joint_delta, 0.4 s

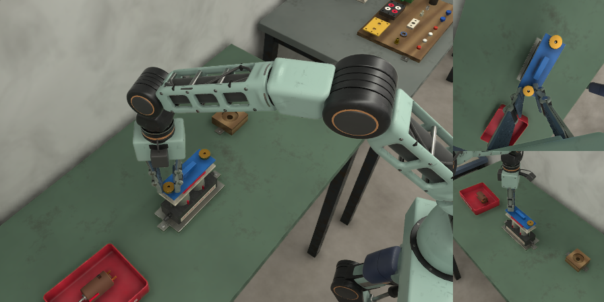R joints -13 42 -15 72 11 67 65, 626 36 1006, -1 0 -100, -93 -37 1, 25. Torso joints 375. Base. Camera 333 531 1841, 19 -59 -79, -95 -31 1

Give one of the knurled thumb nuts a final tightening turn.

R430514380508589505943492 B500500500
